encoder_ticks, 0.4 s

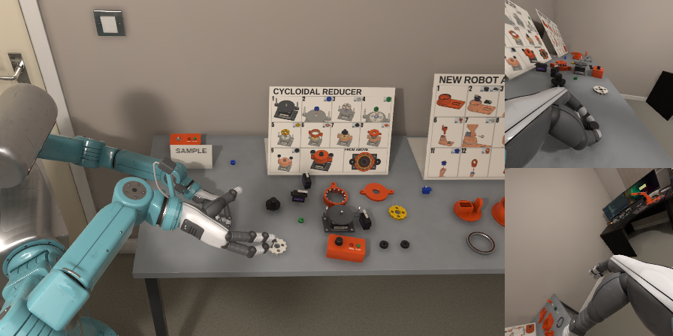R joints 30 129 16 133 -113 75 0, 487 -389 503, 97 8 -22, 4 -98 -20, 96, tips 15 -12 123, 21 106 124, 4 106 125. L joints 57 20 -61 77 68 -30 39, 587 -48 14, -16 -77 -61, -98 21 0, 6, tips 15 -31 124, 16 -61 125, 6 -44 73. Torso joints 204. Base. Camera 172 -897 1216, 37 61 -70, 87 -49 4
2386,3512,2233,3565,766,2898,2048,96,15,-12,123,21,106,124,4,106,125,2692,2274,1359,2922,2827,1711,2497,6,15,-31,124,16,-61,125,6,-44,73,204,0,0,2048

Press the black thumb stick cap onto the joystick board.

2386,3512,2233,3565,766,2898,2048,96,15,-12,123,21,106,124,4,106,125,2700,2296,1373,2967,2800,1682,2545,0,16,-47,119,18,-46,120,6,-44,69,204,0,0,2048
